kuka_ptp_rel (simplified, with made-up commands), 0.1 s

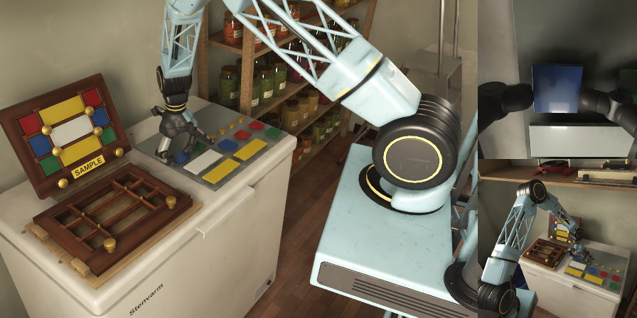R joints 5 54 -22 99 32 32 60, 694 -248 874, 0 -2 -100, -28 -96 2, 43, tips 0 -35 158, 30 124 157, 0 31 160, -30 121 160. Torso joints 621. Base. Camera 141 690 1649, 28 -76 -58, -93 -37 4

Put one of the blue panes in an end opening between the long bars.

PTP_REL {A1 -0.01, A2 0.01, A3 -0.05, A4 0.00, A5 -0.04, A6 -0.03, A7 0.03}
GRIP(24.5)
SET_thumb({thumb_x 0.0, thumb_y 1.1, thumb_z 0.0})
SET_middle({middle_x 0.0, middle_y -1.7, middle_z 0.0})
